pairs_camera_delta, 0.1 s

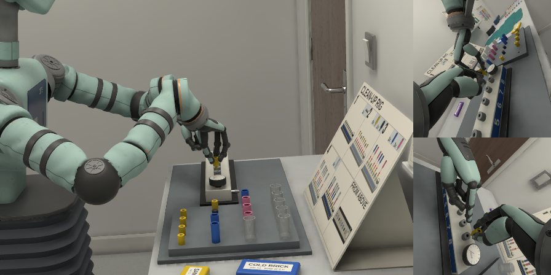R 21 48 1628, 12 95 30, 76 -28 59, 6, tips 13 29 104, 21 46 106, 5 47 105. L -17 44 1701, 24 97 5, -60 10 80, 0, tips 28 -66 80, 24 -89 104, 5 -34 53. Base. Camera 576, -7 -96 -26

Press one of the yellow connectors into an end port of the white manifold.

R: position x=+3 y=+3 z=+3 rotation rx=+0.1 ry=+0.1 rz=-0.2 grip=-6 thumb thumb_x=+2 thumb_y=+8 thumb_z=-2 index index_x=-3 index_y=-6 index_z=-1 middle middle_x=+0 middle_y=-3 middle_z=-1 | L: position x=+0 y=+0 z=+0 thumb thumb_x=+0 thumb_y=-1 thumb_z=+0 index index_x=+0 index_y=-3 index_z=-2 middle middle_x=+0 middle_y=-1 middle_z=+0 | base forward=+0 left=+0 turn_left=+0.0
